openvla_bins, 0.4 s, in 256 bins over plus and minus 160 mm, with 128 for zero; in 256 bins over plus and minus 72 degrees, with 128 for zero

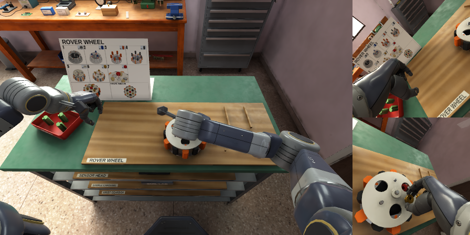R 75 62 638, -1 61 80, 54 -67 51, 22, tips 14 27 124, 24 63 126, 6 64 126, -10 41 66, -21 39 60. L -294 -4 592, 0 61 79, -26 76 -59, 23, tips 15 -20 125, 15 -73 126, 7 -44 74, -10 -40 66, -21 -39 60. Base. Head 0 52. Camera 638, 0 -61 -79

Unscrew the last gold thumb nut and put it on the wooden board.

128 128 128 128 128 128 9 129 143 123 127 121 125 127 120 124 128 128 125 129 129 124 128 128 128 128 128 128 62 128 128 128 128 128 128 128 128 128 128 128 128 128 128 128 128 128 128 128 128
